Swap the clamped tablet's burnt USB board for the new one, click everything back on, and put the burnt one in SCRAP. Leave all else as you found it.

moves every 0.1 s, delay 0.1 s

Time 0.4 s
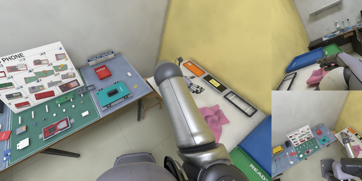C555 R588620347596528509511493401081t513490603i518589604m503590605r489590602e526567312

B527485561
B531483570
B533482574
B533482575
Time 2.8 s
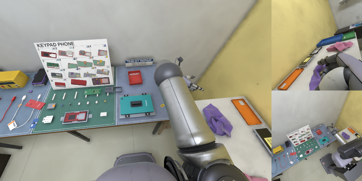C555 R588620347596528509511493401061t513490603i513589604m505538569r491534566e526567311

Rm500498494
Rm500500496r501500496
R498498499503501502500m500500497
R495497500508502506500
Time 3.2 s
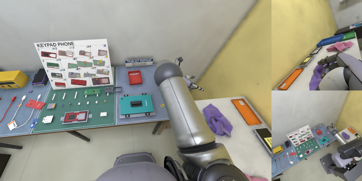C555 R588620347596528509511494401061t513489603i513589604m505537563r492534556e526566311

R491496501515505511500
R487495501522507516500
R483494502528510519500
R480494502532512522500
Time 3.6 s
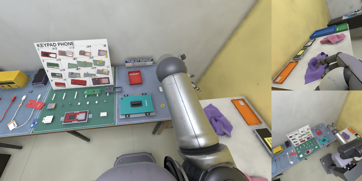C555 R584620347591540510504516401061t513489603i513589604m505537563r492534555e527557310

R478494503534514523500
R478494503534517523500
R478494503534519523500
R477495503533521522500
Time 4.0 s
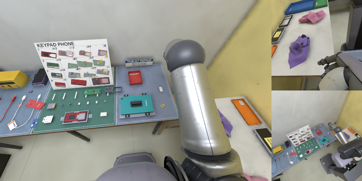C555 R577619349580558514478550416061t513489603i513589604m505537563r492534555e532542305

R476496503532523522500
R476496503531525522500
R475497503529526522500
R475497504528528522500
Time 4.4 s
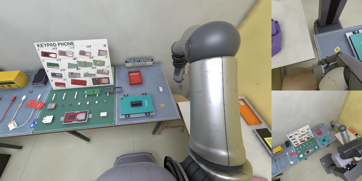C555 R569618350568571517444566449061t513489603i513589604m505537563r492534555e539530298

R473499503526530522500e519478480
R473499504524531522500
R472499503521532522500
R471499503519533522500
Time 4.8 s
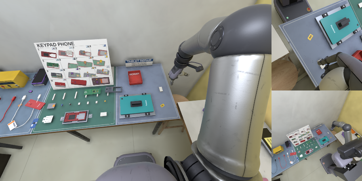C555 R560618352555582518418557492061t513489603i513589604m505537563r492534555e545523292

R470500502517535523500
R470500502516536523500
R469500502514537523500
R469499501512537523500
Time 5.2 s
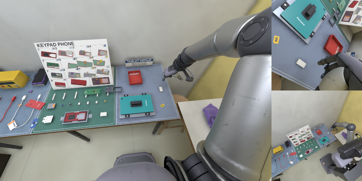C555 R549619353539591515412532537061t513489603i513589604m505537563r492534555e553520287

R469500499509537523500
R469500498508538522500
R470501497506538522500
R471501496505539521500
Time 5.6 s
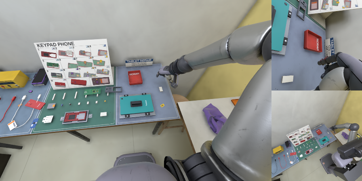C555 R539619353520597511432506573061t513489603i513589604m505537563r492534555e560520284

R472502495504539521500e532516500
R472503493503540520500e533521503
R473504491502541519500e530525507
R474504489501541518500
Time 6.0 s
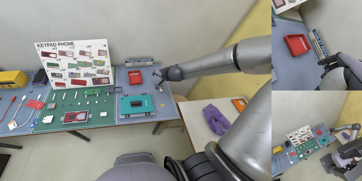C555 R529621351501600510473491596061t513489603i513589604m505537563r492534555e570526284

R475505487501541517500
R475506485502542517500
R476508483503542516500
R476510482504543515500
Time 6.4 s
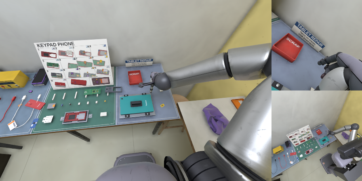C555 R520623346487598514522489597061t513489603i513589604m505537563r492534555e571533290

R475512480505542514500
R473514478506543513500
R472516476508542513500
R472518476509542513500
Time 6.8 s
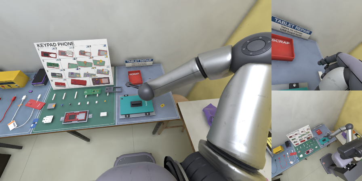C555 R512627340482594528567491574061t513489603i513589604m505537563r492534555e558538300

R474520476510541513500
R476522477511539512500
R480522479511536511500
R484521483510530509500
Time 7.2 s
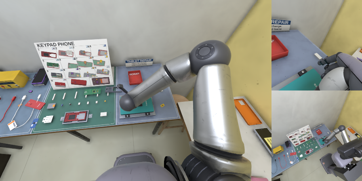C555 R504634333486587547593495536061t513489603i513589604m505537563r492534555e542549308

R489518487508524507500
R494515490506518505500
R496510493505512503500
hold
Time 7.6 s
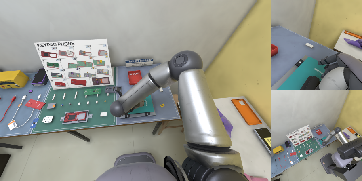C555 R502639330493583556599500512061t513489603i513589604m505537563r492534555e535556310

hold
R500500499500501500500
hold
hold
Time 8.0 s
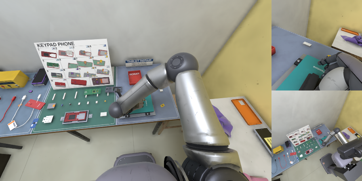C555 R501640330494582557600500510061t513489603i513589604m505537563r492534555e534557311

R499505499
R498510498
R498515497
R498515498
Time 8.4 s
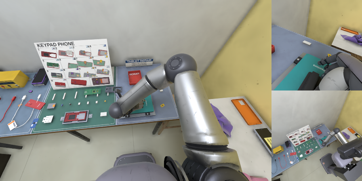C555 R501643329494582557600500510061t513489603i513589604m505537563r492534555e533559311

R499511499
R500507499
hold
hold
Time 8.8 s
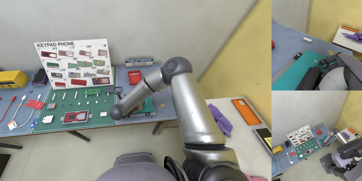C555 R501646329494582557600500510061t513489603i513589604m505537563r492534555e532561311

hold
R499500500
Re503503501
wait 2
Rt500508501i500492501
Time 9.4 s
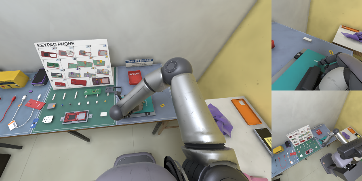C555 R501646329494582557600500510061t513489603i513589604m505537563r492534555e532562311

Rt500512501i500489501
Rt500513501i500486501
Rt500512500i500487500
R500499499t500512500i500487500
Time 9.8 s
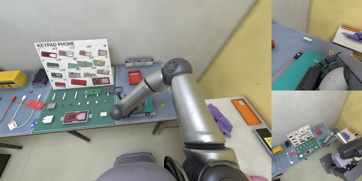C555 R501646329494582557600500510041t513502605i513575605m505537563r492534555e532562311

Rt500512500i500497500
Ri500490500m500500499
Rt502525496i502474496m500500497r500500498
Rt503539489i504460488
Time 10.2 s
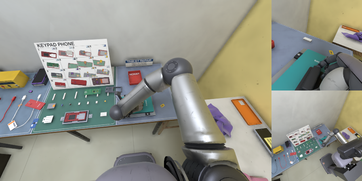C555 R501646329494582557600500510033t513508605i513571605m505537561r492534555e532562311

Rt503539488i504460487m500500497r500500497
Rt503541487i504459486m500500497
Rr500500498
Rt503540487m500500497r500500498
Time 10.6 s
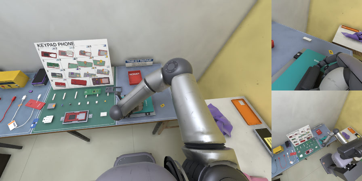C555 R501646329494582557600500510032t513509605i513571605m505537558r492534552e532562311

Rr500500498
hold
Ri505459486m500500498r500500498
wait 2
Rm500501498r500501499
R500498498
hold
Rr499501499
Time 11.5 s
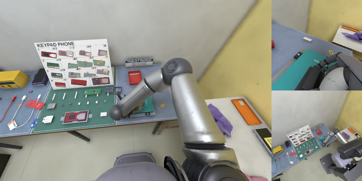C555 R501646329494582557600500510033t513509605i514570606m505538553r492535548e532562311

hold
hold
R500496498
R500494498
R500491498
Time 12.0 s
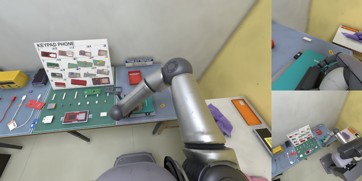C555 R501646329494582557600500510033t513509605i514570606m505538552r491536547e532562311

R499489498
R499488498
R500491498
R500492500
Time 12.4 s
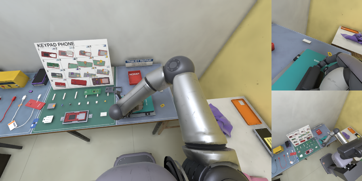C555 R501643329494582557600500510033t512509605i514571606m505538552r491536547e533560311

R500491500
R499488499
R499486499
R499489499
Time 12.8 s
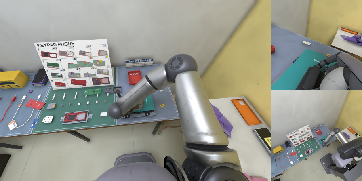C555 R501639329494582557600500510033t512509605i514571606m505538552r491536547e534558311

hold
R500498499
hold
Rt506540487
hold
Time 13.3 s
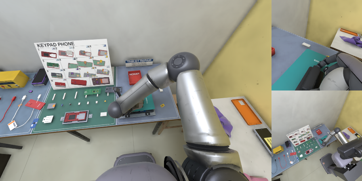C555 R501638329494582557600500510033t512509605i514571606m505538552r491536547e535557310

R506498498500504500500t505536490i503463489
R517496496500513500500t503534491i502465490
R533494492500523500500t502531492i499467491e515495499
R549494489500531500500t504530493i497468492e522489497
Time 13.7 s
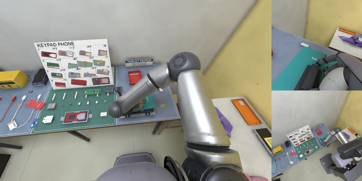C555 R504637328498582557600500502033t513509605i515571606m505538552r491536547e537556310

R560494487500534500500t503529494i503470493
R566494486501536500500t502528494i503471494
R568495485501535499500
R569496485500535499500t500527494i504472494
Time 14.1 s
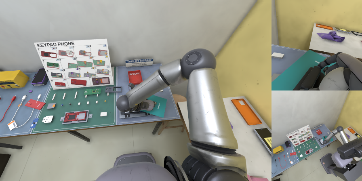C555 R524635324520582554593501464033t516508605i512570605m505538552r491536547e549553309

R569497485500534499500
R569498486500535500500t499527495
R569499486500535500500i502473494
R569501486500535500500t500527495
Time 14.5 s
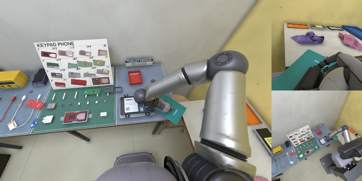C555 R548635319539582542572501431034t514508604i513570605m505538552r491536547e568552303

R569503486500535500500e554509469
R568507487500535499500
R563514488500535499500
R553524490500534499500
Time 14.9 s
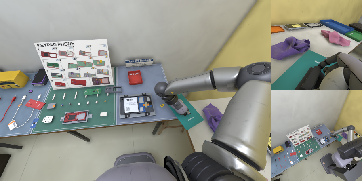C555 R569636315551582526544501410034t514508604i511570605m505538552r491536547e581554295

R537531493500528499500
R520535496500517500500
R507529498
hold
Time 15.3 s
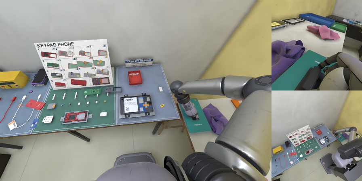C555 R584647311557582506510500401034t514508604i511570605m505538552r491536547e587562292

R499506500501500500500t500527495
R499500500
hold
hold
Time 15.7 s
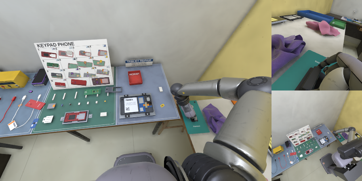C555 R584650311557582506510501400034t513508604i511570605m505538552r491536547e586563293

hold
hold
R498499500
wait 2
Rt500527495
hold
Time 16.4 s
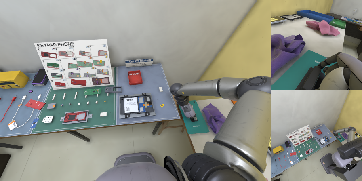C555 R584650312557582506510501400034t512508604i511570605m505538552r491536547e586563293

hold
R499500500
R499502500
R499503500
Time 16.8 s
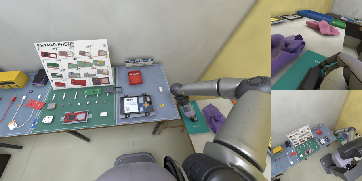C555 R584650312557582507510501400034t511508604i511570605m505538552r491536547e586563293

R499504499
R499504499
R499505499
R499499499
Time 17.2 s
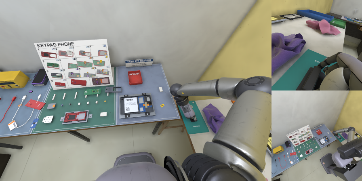C555 R584651312557582507510501400034t511508604i512570605m505538552r491536547e586564294

hold
hold
hold
hold
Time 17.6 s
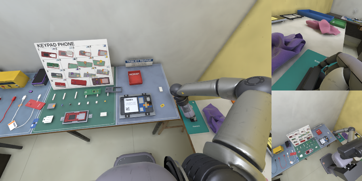C555 R584651312557582506510501400034t511507604i512570605m505538552r491536547e586564293

hold
Ri503475496r500501500
Rt500517499i502484499m500500501
Rt500508501i501496502m500499503r500500501
Rt501493501i500509501m500500505r501499504
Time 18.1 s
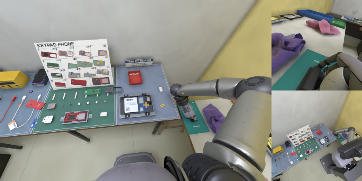C555 R584651312557582506510501400034t511507605i513571606m505538553r491536547e586564293

Rt501485499i500515499m500500505r501498506
R500500500t502486499m500500505r500499505
Rt501488498i500510497m500500505r500499504
Rm500499504r500499503
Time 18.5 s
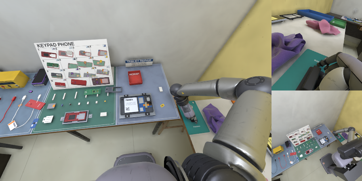C555 R584651312557582506510501400057t513492604i513586605m505537560r492534554e586564293

hold
Rt500501500i500498500
R499492499498498500500t500508501i500492497
R498482499496494501500t500511497i500489491
R494476500491487502500t500513490i500490488
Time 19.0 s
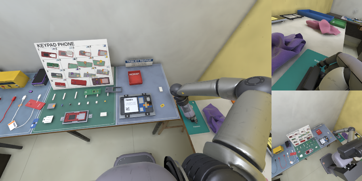C555 R584650312557582506511500401050t513495604i512578605m505536563r492534556e586563293

R489477502485478503500t500512487i501491489
R482481504481471504500t500509490i500497494
R476485506479467505500t500504495i500497497
R472488507479466506500i500501500e471484518
